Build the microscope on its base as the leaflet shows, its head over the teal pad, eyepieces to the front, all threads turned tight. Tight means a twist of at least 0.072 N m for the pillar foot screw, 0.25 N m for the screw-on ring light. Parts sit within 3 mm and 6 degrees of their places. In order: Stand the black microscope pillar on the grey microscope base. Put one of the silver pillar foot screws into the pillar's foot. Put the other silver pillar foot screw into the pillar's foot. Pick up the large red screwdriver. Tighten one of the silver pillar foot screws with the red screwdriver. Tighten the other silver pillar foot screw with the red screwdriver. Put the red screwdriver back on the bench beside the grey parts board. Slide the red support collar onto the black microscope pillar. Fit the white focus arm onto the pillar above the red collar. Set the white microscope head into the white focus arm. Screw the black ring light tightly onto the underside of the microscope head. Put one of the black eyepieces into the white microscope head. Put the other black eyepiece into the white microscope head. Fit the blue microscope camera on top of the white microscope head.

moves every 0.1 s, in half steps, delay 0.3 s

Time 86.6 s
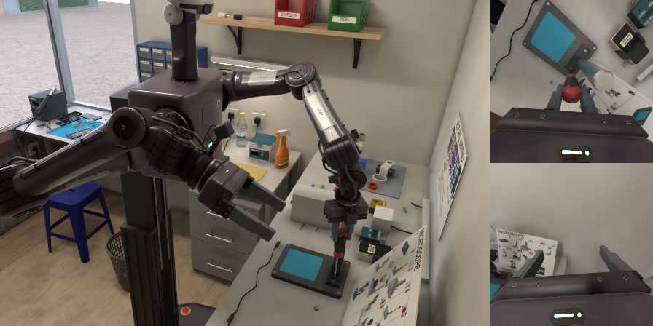C527 R519593380586542470476481405110e394597407 L576673472503600506600496507031e546573532

L498504504502612505500e501504498
L498504504502612505500e501506498
L498504504502612505500e501506498
L498504504502612505500e499504497
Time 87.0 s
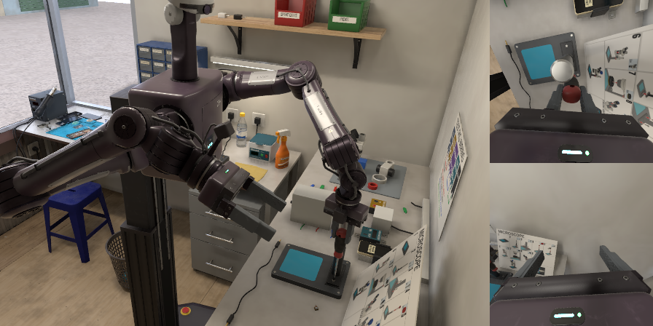C527 R519593380585542470476481405110e394597407 L577673472503600505571501430031e546572532

L498504504502612505500e499504497
L496504503502612505500e500506496
L496504503502612505500e500506496
L498504504502612505500e498504495
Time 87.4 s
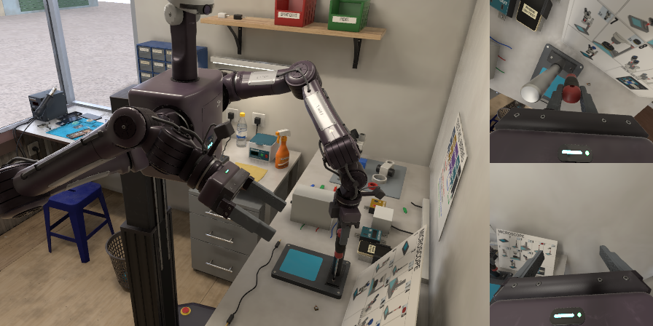C527 R519593380585542470476481405110e394597407 L577673472502600504494504400031e546572532

L497504505502612505500e498502495
L497504505502612505500e500506496
L498504504502612505500e499508493
L498504504504612506500e499510493
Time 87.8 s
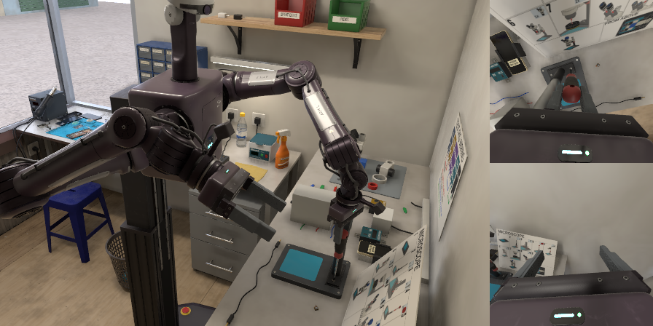C527 R519593380585542470476481405110e394598407 L577673472502600505421504439031e546572532

L498504504502612505500e501512494
L497504505502612505500e502512496
L498504504502612505500
L498504504502604505500
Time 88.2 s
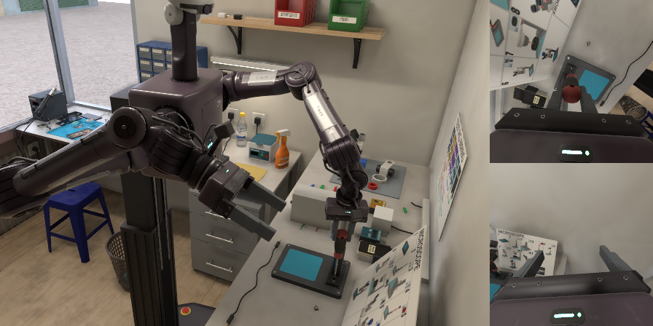C527 R519593380586542470476481405110e394597407 L576673472501600506405500530031e546573531

L498504504503566504500
hold
L498504504500504500500
hold
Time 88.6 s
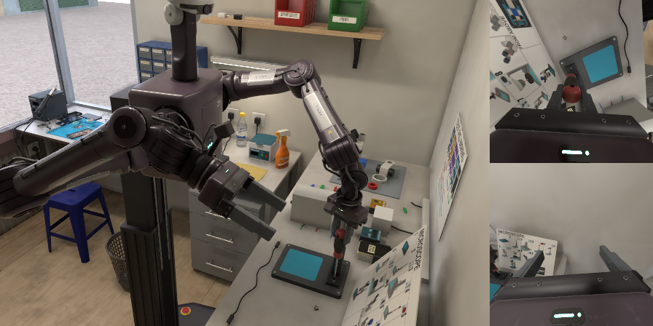C527 R519593381586542470476481405110e394597407 L576673472501600506444496582031e545571530

L497502505
L497496505500496500500
L498490504500486500500
L498488504499450497500
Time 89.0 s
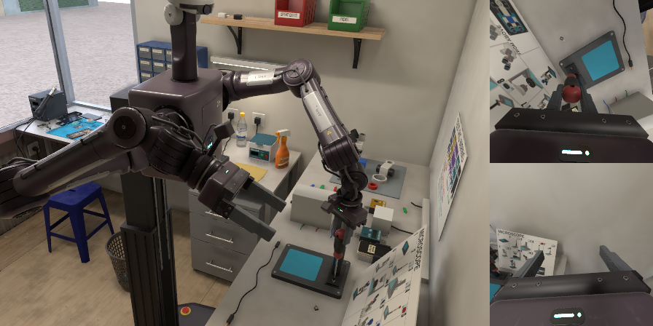C527 R519593380585542470476481405110e394597407 L576673472502600506447496585031e544570530

L496494503498414495500
L496498503498400495500
L498498504496398494500
L498498504496396494500
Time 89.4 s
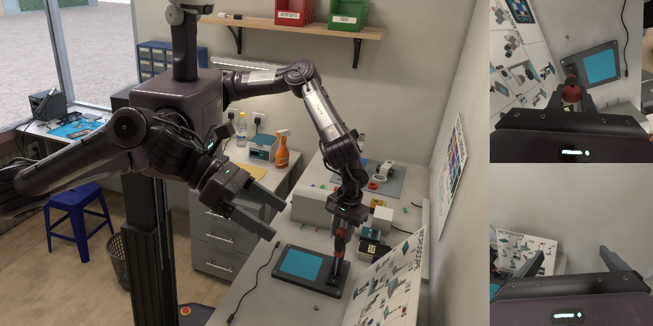C527 R519593380585542470476481405110e394598407 L577672472501600506426497567031e545571531

L498500504498396495500
L498498504498398495500e503516499
L497498501498398495500e499504497
L496498503496396494500e501504498
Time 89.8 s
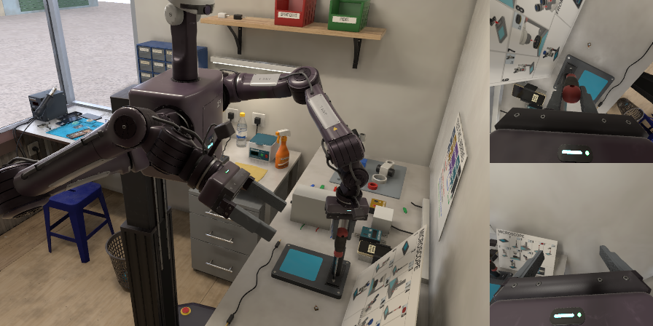C527 R519593381585542470476481405110e394598407 L576672472501600505400502494031e548576534

L498498504496396494500e500500500
L498498504497396496500
L498498504497396496500e498504495
L498500504498396495500e496496494
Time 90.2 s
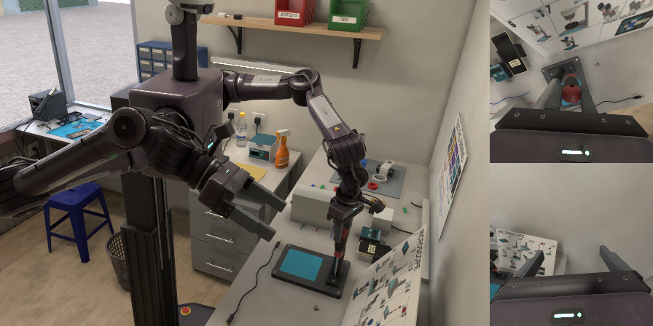C527 R519593380585542470476481405110e394597407 L576672472502600504434505425031e549578535

L499496502499396493500e496498494
L496498503498396495500e498502495
L496498503498396495500e496498494
L498498504498396495500e497500496
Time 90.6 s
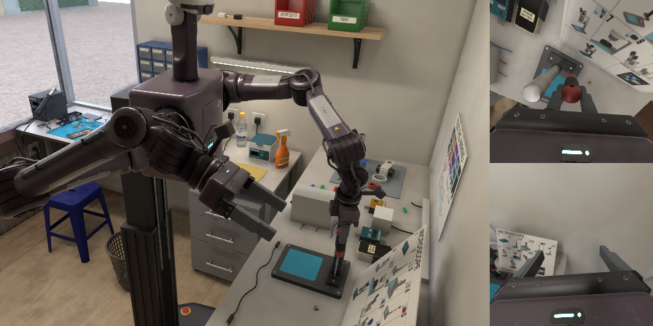C527 R519593380585542470476481405110e394598407 L577672472502600504508504400031e549578535

L498498504496396494500e498502495
L498498504498398495500e497504492
L498498504498396495500e497504492
L498498504498396495500e496500494
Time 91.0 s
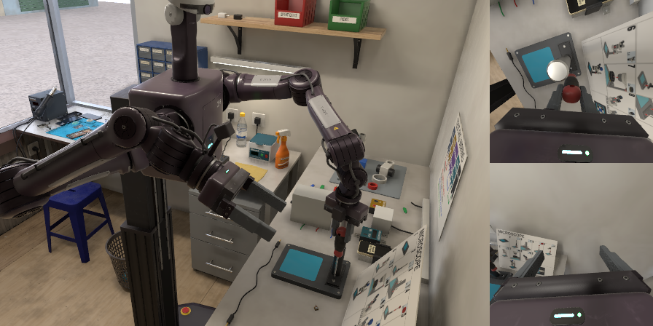C527 R519593380585542470476481405110e394598407 L576672472503600505577501437031e549578535

L498498504498396495500e496500491
L499498502496396494500e496498491
L496500503496404496500e497500492
L498506504499440497500
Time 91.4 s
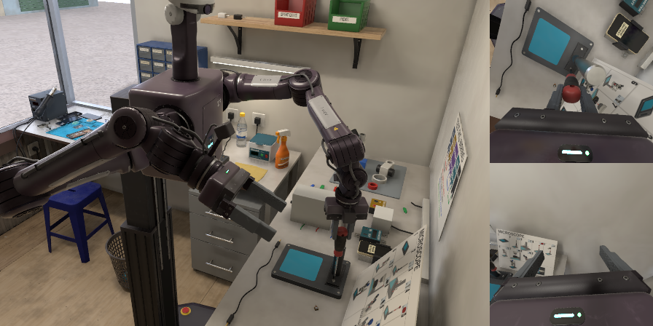C527 R519593380585542470476481405110e394597407 L577672472503600506599496511031e548578534

L500512504500486500500
L498508504501542503500
L498504504501586503500
L496504503502604505500
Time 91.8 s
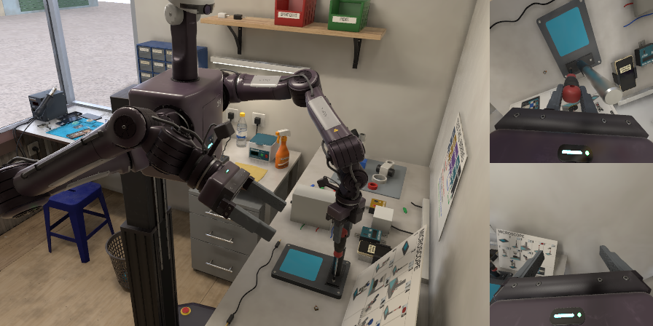C527 R519593381585542470476481405110e394597407 L577673472503600506578494562031e548579533

L498504504502606505500
L498504504502606505500
L496504503502606505500
L496504503502608505500e495494493
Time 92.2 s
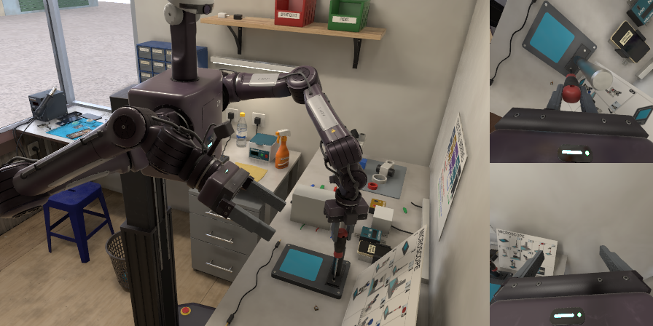C527 R519593381586542470476481405110e394597407 L577673472503600505600497505031e547576533

L496504503502608505500e499504497
L496504503502606505500e501506498
L496504503502606505500e501506498
L498504504502608505500e501506498
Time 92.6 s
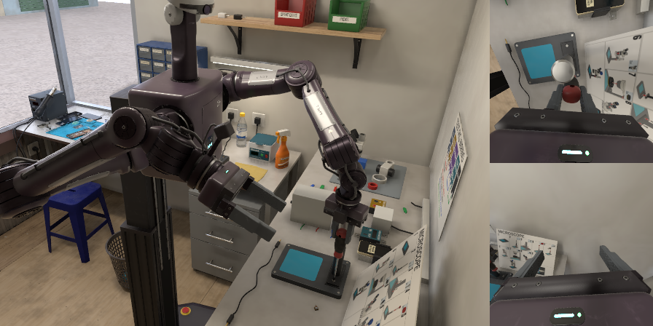C527 R519593380585542470476481405110e394597407 L577673472503600505572501431031e546572532

L498504504502608505500e500506496
L498504504502606505500e500506496
L496504503502606505500e498504495
L496504503502608505500e498504495
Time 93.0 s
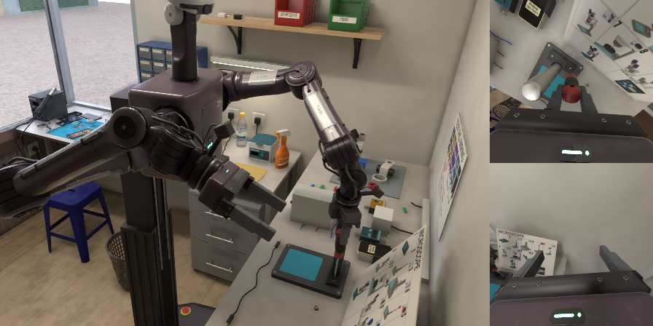C527 R519593380585542470476481405110e394597407 L577673472502600504500504400031e546572532

L496504503502608505500e500510496
L498504504502606505500e500508496
L498504504502606505500e500508496
L498504504502608505500e499508493
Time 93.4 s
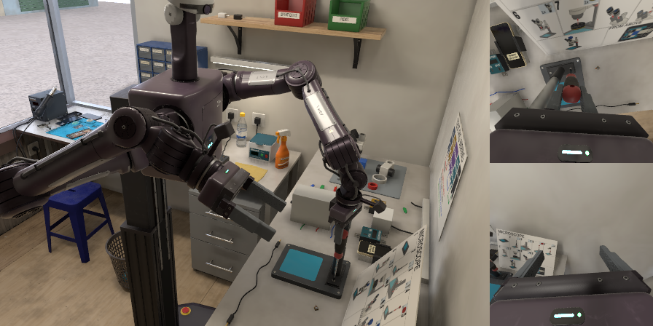C527 R519593380586542470476481405110e394597407 L576673472502600505428504431031e546572532

L498504504502606505500e497504492
L498504504502606505500e498506495
L498504504502608505500e499508493
L498504504502608505500e500508496
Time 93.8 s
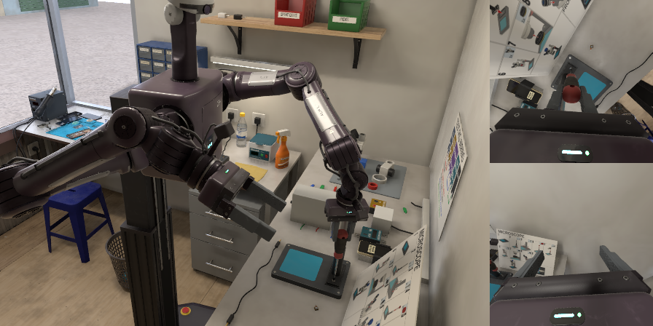C527 R519593380586542470476481405110e394597407 L577673472501600505401500514031e546573531

L498504504502598505500
L498504504501560503500
L496504503500524500500
L496504503500506500500
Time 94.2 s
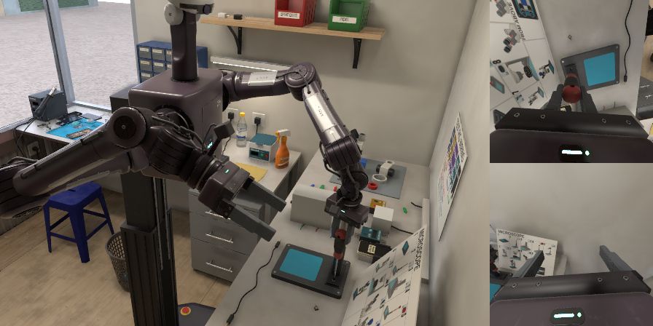C527 R519593380585542470476481405110e394597407 L577673472501600506433497574031e546573531

L498504504
L498502504
L498496504500498500500
L496490503500486500500
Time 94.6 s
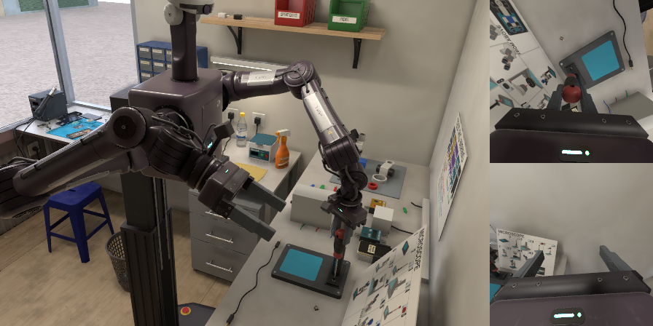C527 R519593380586542470476481405110e394597407 L576673472502600506447496585031e545572530

L496488503499450497500
L496492503498416495500
L498498504496400494500
L498500504496396494500
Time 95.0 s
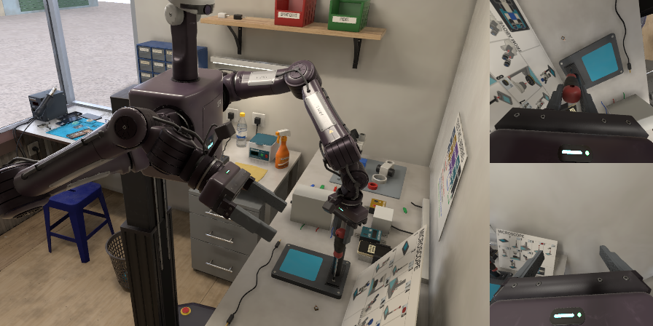C527 R519593380585543470476481405110e394597407 L576672472501600506439496579031e545571531

L498500504498396495500
L498498504498396495500e503516499
L499498502498396495500
L496498503498398495500e500504500
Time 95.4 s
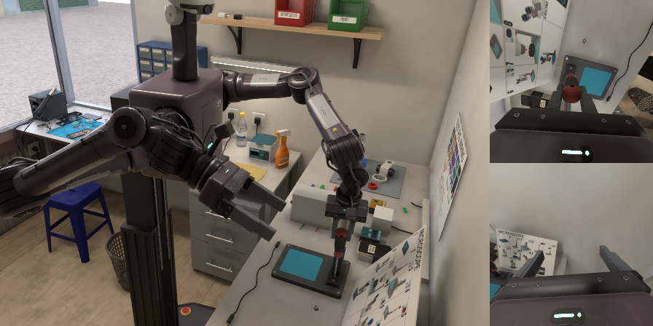C527 R519593381585542470476481405110e394598407 L576672472501600505401501515031e548576533

L496498503496398494500e499498497
L498496504496396494500e499498497
L498498504497396496500e499502497
L498498504498396495500e498502495
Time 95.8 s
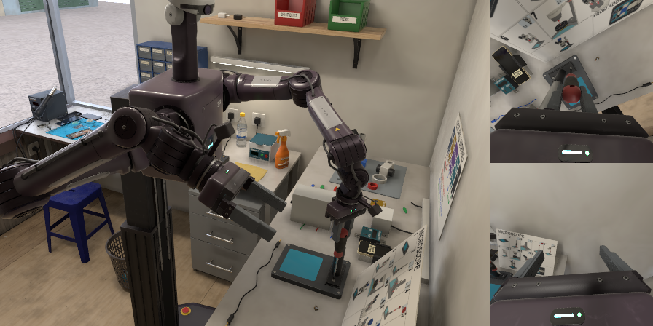C527 R519593380585542470476481405110e394598407 L576672472502600505427504432031e549579535

L498500504498396495500e498504495
L498500504498396495500e498504495
L499496502498396495500e498504495
L496496503496396494500e498500495
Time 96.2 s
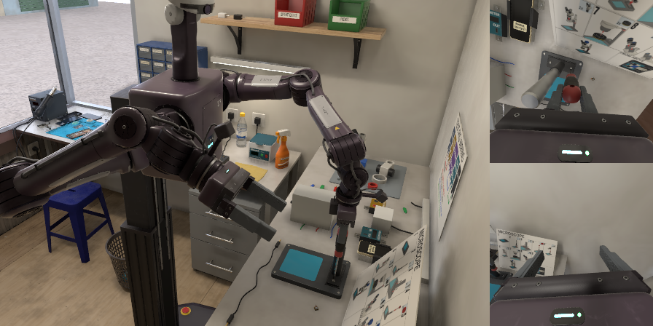C527 R519593381585542470476481405110e394597407 L576672472502600504488505401031e549579535

L498500504498396495500e496498494
L500498504498396495500e496498491
L496498503498396495500e497504492
L496498503498396495500e497504492
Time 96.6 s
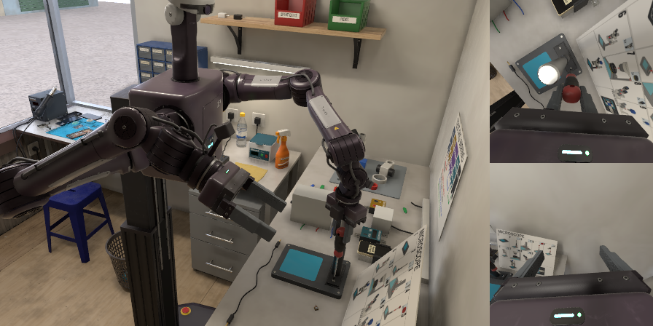C527 R519593380585542470476481405110e394598407 L576672472503600504563502422031e549579535

L498498504498396495500e496498491
L498498504496398494500e497502492
L496498503496396494500e497504492
L498500504497404496500e495498488
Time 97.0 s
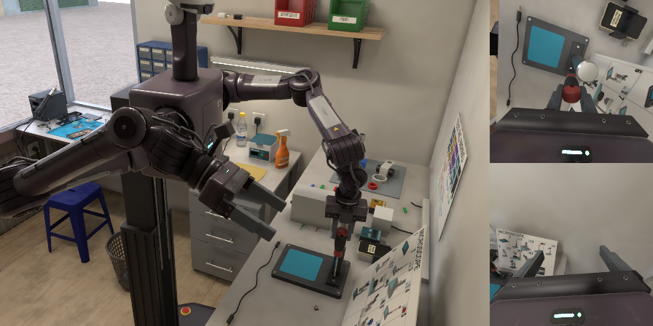C527 R519593380585542470476481405110e394597407 L576672472503600506600497491031e549579534

L499506502499440497500
L498510504498488499500
L498508504499542502500
L498504504502584505500
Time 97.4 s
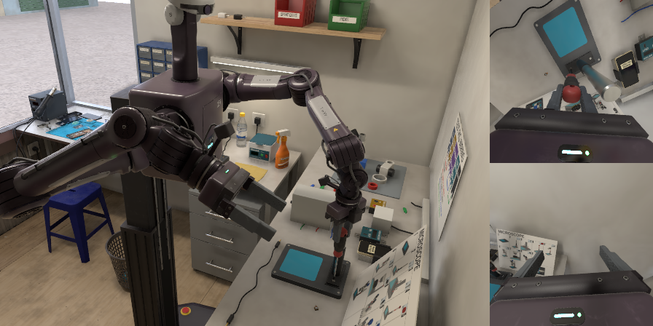C527 R519593380585542470476481405110e394598407 L577673472503600506580494560031e548578534

L496504503502602505500
L496504503502606505500
L496504503502608505500
L498504504502608505500
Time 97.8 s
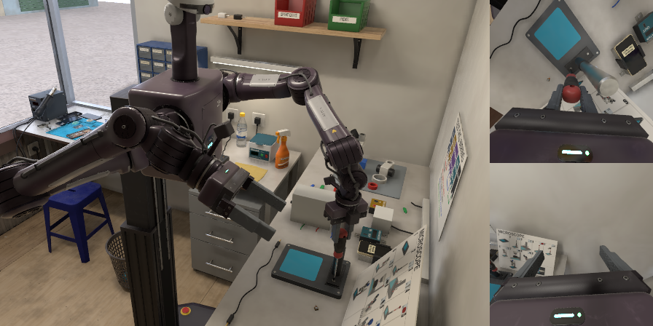C527 R519593381586542470476481405110e394597407 L577673472503600505597496525031e548577533

L498504504502606505500e496496494
L496504503502606505500e502510496
L498504504502606505500e500506496
L498504504502608505500e498502495
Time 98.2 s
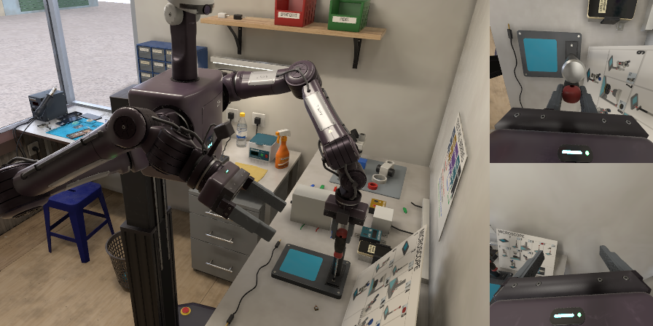C527 R519593380586542470476481405110e394597407 L577674472503600504585500447031e546572532

L496504503502608505500e500506496
L496504503502606505500e500508496
L498504504502606505500e501508498
L498504504502608505500e500508496
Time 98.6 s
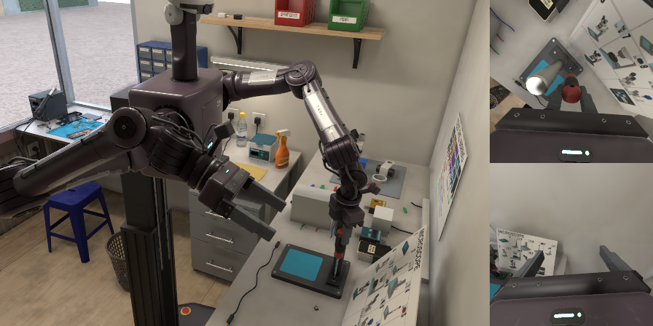C527 R519593380585542470476481405110e394597407 L577674472502600504521504402031e546572532

L498504504502608505500e498504495
L496504504502606505500e498504495
L496504504502606505500e500508496
L498504504502606505500e500508496
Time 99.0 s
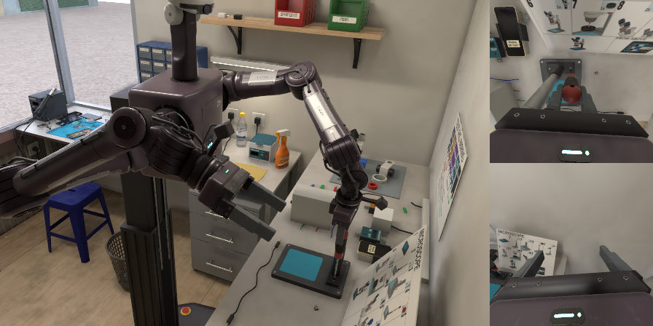C527 R519593380585542470476481405110e394597407 L577674472501600505444505418031e546573532

L498504504502608505500e500510496
L498504504502606505500e498506495
L498504504502606505500e497504492
L498504504502608505500e499508493
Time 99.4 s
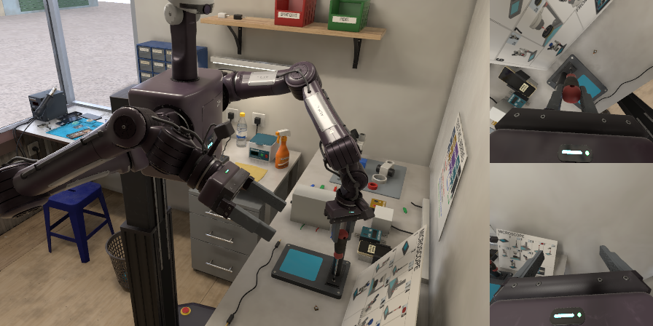C527 R519593380586542470476481405110e394597407 L577674472501600505401502484031e546573532

L498504504502606505500
L498504504502598505500e492492489
L496504503501562503500
L496504503500524500500
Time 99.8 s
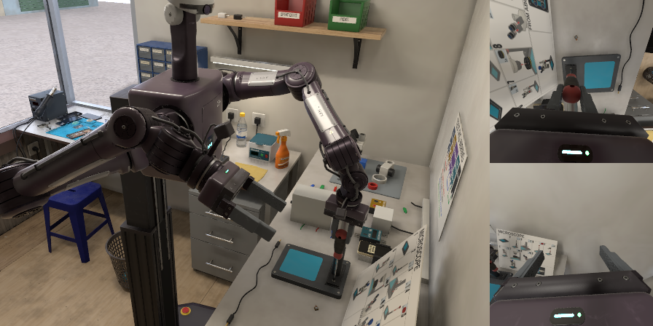C527 R519593380585542470476481405110e394597407 L576674472501600506420498560031e546573531

hold
hold
L498496504500496500500
L498490504500486500500
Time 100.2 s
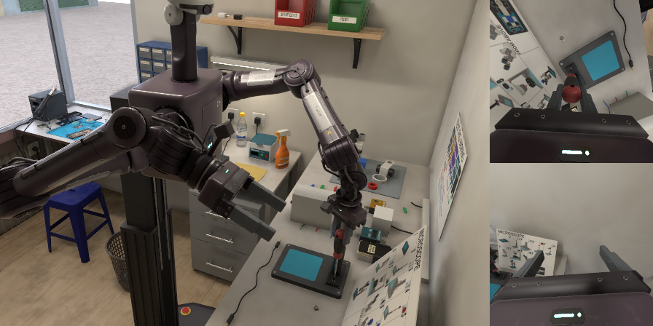C527 R519593380586542470476481405110e394597407 L576674472502600506448496585031e545571530

L498488504498452499500
L496494503497414496500
L496498503498398495500
L498498504498398495500
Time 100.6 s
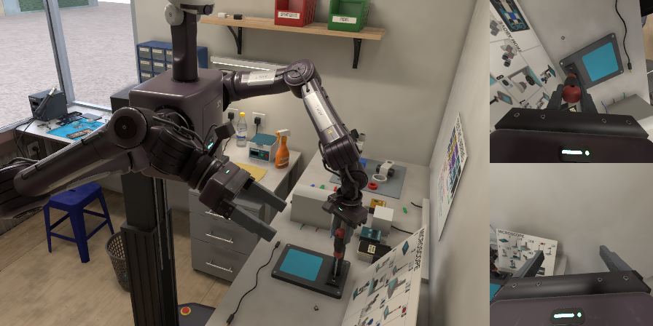C527 R519593380585543470476481405110e394598407 L577672472501600506433496574031e545571531

L499498502498398495500
L499498502498396495500
L498498504498396495500e503510504
L498498504496396494500e500498500
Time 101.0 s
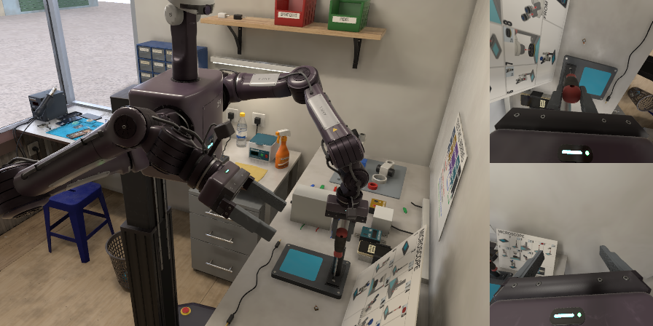C527 R519593381585542470476481405110e394598407 L576672472501600505401500515031e547576533

L496498503496396494500e501504498
L496498503498398495500e499504497
L498498504498398495500e498502495
L498498504498396495500e498502495
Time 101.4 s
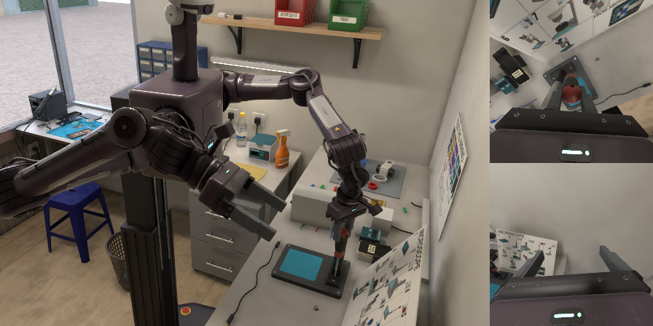C527 R519593380585542470476481405110e394598407 L577672472501600504421504439031e549578535

L498500504498396495500e498502495
L498498504498396495500e498504495
L498498504498396495500e496498494
L498498504498396495500e496498494
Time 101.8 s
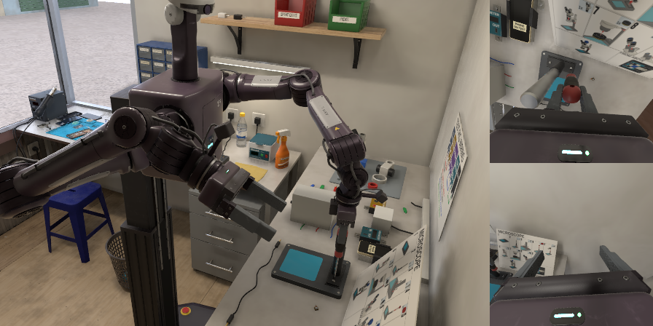C527 R519593380585542470476481405110e394597407 L576672472502600504488505401031e549579535

L497498501496396494500e498502495
L496498503496396494500e498502495
L498498504498396495500e496500494
L498498504497396496500e496502489
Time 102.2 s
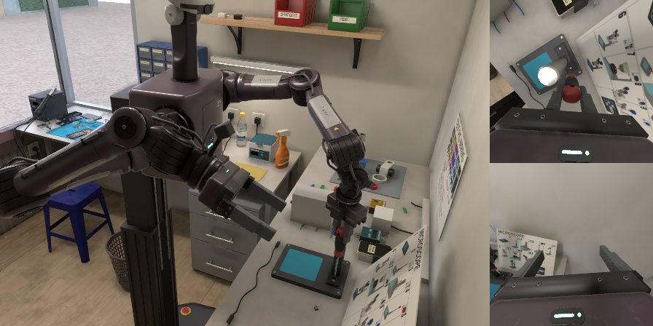C527 R519593380585542470476481405110e394597407 L576672472503600505570501429031e549579535

L498498504497396496500e497504492
L498498504498396495500e497506492
L496498503498396495500e495498488
L496500503498404495500
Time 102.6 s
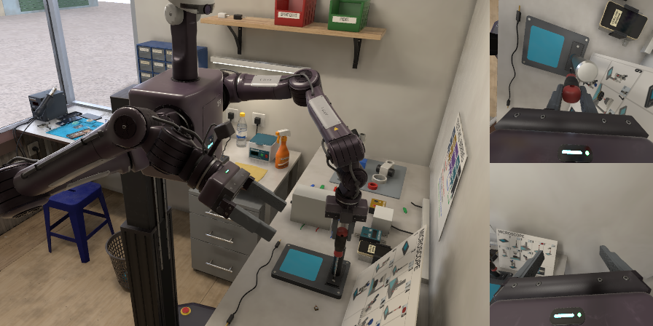C527 R519593380585542470476481405110e394597407 L576672472503600505600498491031e548578534

L498506504497440496500
L498512504498486499500
L498508504501542503500e494490490
L498504504503586504500
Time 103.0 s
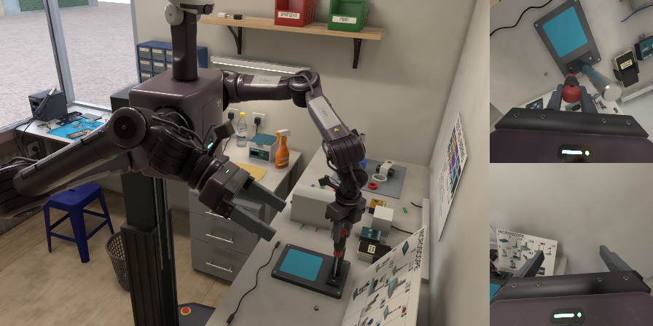C527 R519593380585542470476481405110e394597407 L576673472503600506580494560031e548579534

L496504503502604505500
L498504504502606505500
L498504504502608505500
L498504504502608505500
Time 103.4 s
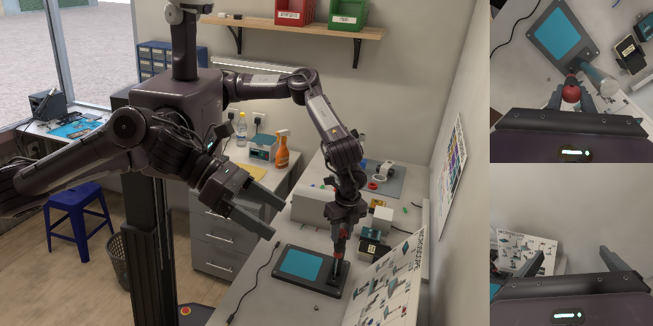C527 R519593381586542470476481405110e394597407 L576674472503600505597496525031e548577533

L496504503503606504500e494494490
L496504503503606504500e498504495
L498504504502608505500e500506496
L498504504502608505500e500504496
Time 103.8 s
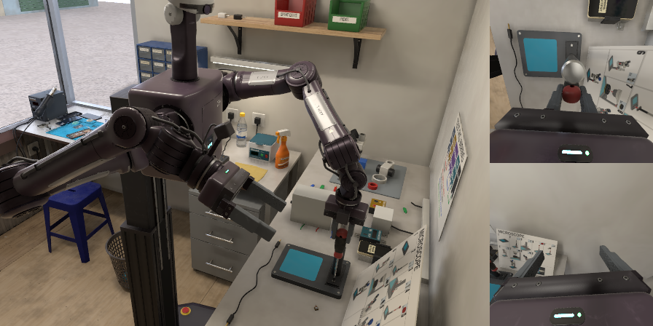C527 R519593381585542470476481405110e394597407 L576674472503600504579500439031e546572532

L498504504502608505500e500506496
L498504504502606505500e500508496
L498504504502606505500e500508496
L496504503502608505500e500508496
